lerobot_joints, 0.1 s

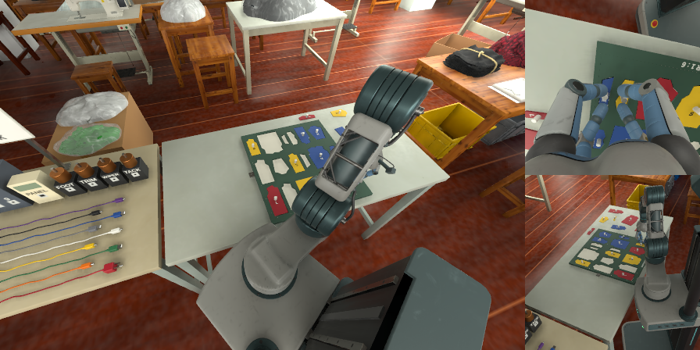R joints 98 -7 21 117 0 41 -116, 36 -513 50, 0 0 -100, 91 43 0, 31, tips 0 -25 158, 25 0 157, 0 25 158, -25 0 157. Torso joints 580. Base. Head -48 54. Camera -11 108 722, 39 -44 -81, -74 -67 0
{"j1.pos": 97.5, "j2.pos": -7.3, "j3.pos": 21.5, "j4.pos": 116.8, "j5.pos": 0.1, "j6.pos": 41.4, "j7.pos": -115.5, "grip.pos": 19, "thumb_x.pos": 0.0, "thumb_y.pos": -24.8, "thumb_z.pos": 157.7, "index_x.pos": 24.7, "index_y.pos": 0.0, "index_z.pos": 157.2, "middle_x.pos": 0.0, "middle_y.pos": 25.2, "middle_z.pos": 157.6, "ring_x.pos": -24.9, "ring_y.pos": 0.0, "ring_z.pos": 157.3, "t1.pos": 579.6, "forward.pos": 0.0, "left.pos": 0.0, "turn_left.pos": 0.0, "pan.pos": -48.0, "tilt.pos": 54.0}

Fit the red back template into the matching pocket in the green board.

{"j1.pos": 97.7, "j2.pos": -7.6, "j3.pos": 15.6, "j4.pos": 123.0, "j5.pos": 0.1, "j6.pos": 41.3, "j7.pos": -115.4, "grip.pos": 19, "thumb_x.pos": 0.0, "thumb_y.pos": -25.1, "thumb_z.pos": 157.2, "index_x.pos": 24.6, "index_y.pos": 0.0, "index_z.pos": 157.2, "middle_x.pos": 0.0, "middle_y.pos": 25.0, "middle_z.pos": 157.6, "ring_x.pos": -25.0, "ring_y.pos": 0.0, "ring_z.pos": 157.4, "t1.pos": 579.6, "forward.pos": -0.1, "left.pos": 0.0, "turn_left.pos": 0.0, "pan.pos": -47.9, "tilt.pos": 54.0}
